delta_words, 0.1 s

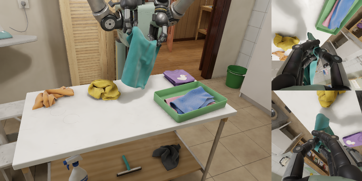R -21 216 894, 6 95 -30, 23 28 93, 0, tips 0 -2 144, 23 -5 144, 0 13 150, -23 -5 144. L 119 295 962, -6 90 -44, 72 -27 -64, 0, tips 0 4 143, 23 0 144, 0 -12 148, -23 0 144. Base. Camera 1374, 2 51 86, 100 -3 0

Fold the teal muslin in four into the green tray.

R right 3 down 6 away 4 tipaway 1 ccw 6 tipleft 1 open 1t500510495i500500500m500484494r500500500 L right 9 up 5 away 5 tipaway 3 cw 3 tipright 3t500493496i500500500m500512496r500500500 B500500500
